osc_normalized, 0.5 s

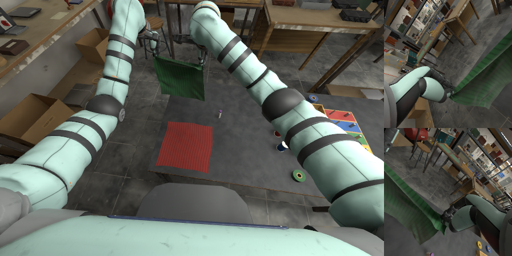R 614 -5 306, -1 7 -100, 97 -24 -3, 0, tips 13 37 102, 18 43 105, 3 45 103. L 666 188 306, -2 7 -100, -97 24 3, 0, tips 13 -39 102, 19 -44 106, 2 -40 103. Base. Camera 109 4 658, 50 3 -86, 5 -100 0

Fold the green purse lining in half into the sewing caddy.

[-0.306, 0.357, 0.000, 0.090, 0.024, -0.239, 1.00, 0.000, 0.000, 0.000, 0.000, 0.000, 0.000, 0.000, 0.000, 0.000, -0.107, 0.290, 0.000, 0.089, 0.030, -0.239, 1.00, 0.000, 0.000, 0.000, 0.000, 0.000, 0.000, 0.000, 0.000, 0.000, 0.000, 0.000, 0.000]
